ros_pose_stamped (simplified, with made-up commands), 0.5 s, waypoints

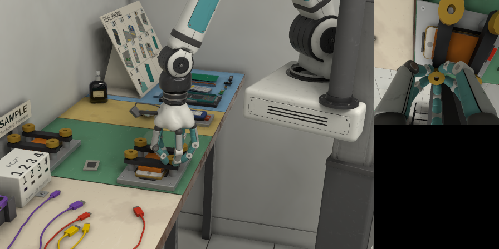R 305 304 66, 0 0 -100, -46 -89 0, 29, tips 0 -23 146, 21 -8 146, 13 17 146, -12 19 146, -21 -7 146. Base. Camera -336 1358 654, 46 -80 -37, -86 -51 3
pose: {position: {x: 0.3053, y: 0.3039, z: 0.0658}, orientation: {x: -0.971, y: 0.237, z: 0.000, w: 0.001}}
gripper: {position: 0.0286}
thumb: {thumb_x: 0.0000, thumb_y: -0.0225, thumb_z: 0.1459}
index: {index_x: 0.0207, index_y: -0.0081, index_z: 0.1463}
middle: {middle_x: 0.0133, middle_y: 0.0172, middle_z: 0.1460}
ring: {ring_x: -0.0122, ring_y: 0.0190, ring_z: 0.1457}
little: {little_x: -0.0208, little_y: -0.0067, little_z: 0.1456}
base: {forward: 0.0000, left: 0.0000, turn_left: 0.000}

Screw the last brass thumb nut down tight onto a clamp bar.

pose: {position: {x: 0.3050, y: 0.3039, z: 0.0685}, orientation: {x: -0.984, y: 0.176, z: 0.000, w: -0.001}}
gripper: {position: 0.0303}
thumb: {thumb_x: 0.0000, thumb_y: -0.0237, thumb_z: 0.1460}
index: {index_x: 0.0217, index_y: -0.0082, index_z: 0.1464}
middle: {middle_x: 0.0141, middle_y: 0.0173, middle_z: 0.1461}
ring: {ring_x: -0.0125, ring_y: 0.0199, ring_z: 0.1458}
little: {little_x: -0.0218, little_y: -0.0070, little_z: 0.1458}
base: {forward: -0.0002, left: 0.0000, turn_left: 0.000}
